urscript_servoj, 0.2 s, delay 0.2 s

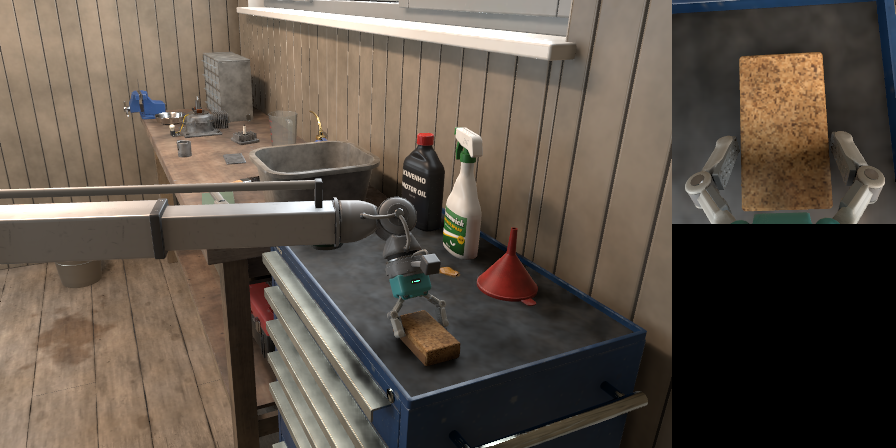R joints -73 262 262 -35 -80 -104, 456 961 17, 59 0 -81, 0 -100 0, 70. Torso joints 635. Camera 1136 520 541, -85 36 -38, 39 92 0
servoj([-1.2768, 0.262, 0.262, -0.6103, -1.4025, -1.8124])
rq_move(0)
set_torso([0.635])

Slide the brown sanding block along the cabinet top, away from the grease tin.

servoj([-1.2778, 0.262, 0.262, -0.6168, -1.4013, -1.8106])
set_torso([0.667])
